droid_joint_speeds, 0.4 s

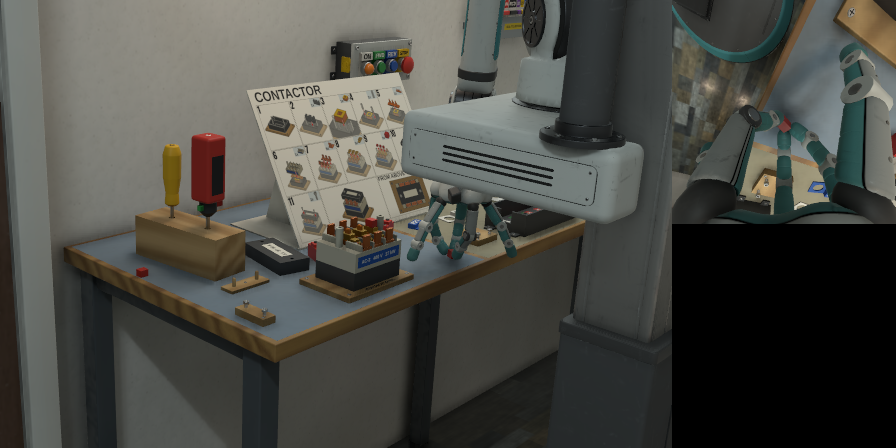R joints 36 45 129 27 8 -36, 355 -195 24, 2 7 -100, 90 -44 -1, 13, tips 0 -14 146, 92 -30 144, 9 12 146, -8 12 146, -99 -32 140. Torso joints 784. Base. Camera -519 1077 548, 64 -71 -30, -73 -68 4

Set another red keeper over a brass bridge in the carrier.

[0.16, -0.02, 0.08, 1.58, 0.07, -1.64, 1.00, 0.000, 0.000, 0.000, -0.009, 0.003, 0.003, 0.000, 0.000, 0.000, 0.000, 0.000, 0.000, 0.018, 0.006, 0.009, 0.000, 0.000, 0.000, 0.000]
